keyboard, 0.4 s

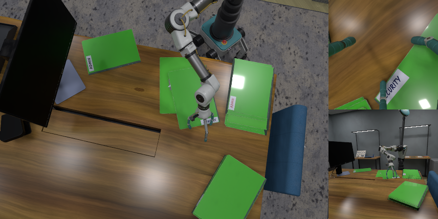R 228 1389 230, 8 88 -46, -16 47 87, 126, tips 0 -69 200, 60 34 199, -60 34 200. Base. Camera 1418, 1 97 25, 100 -1 0

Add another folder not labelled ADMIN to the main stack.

> index -1 0 1 B -10 8 0.0
